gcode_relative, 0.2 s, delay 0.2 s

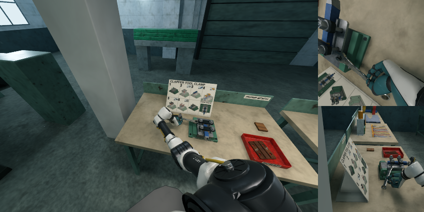R 486 -530 914, 30 -91 -30, -45 14 -88, 0, tips 19 45 121, 25 60 124, 5 58 123, -10 40 67, -22 39 59. Base. Camera 64 -50 1568, 64 -41 -65, -53 -85 0

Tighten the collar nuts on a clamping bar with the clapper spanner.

G91 G1 X-0.7 Y0.3 Z13.9
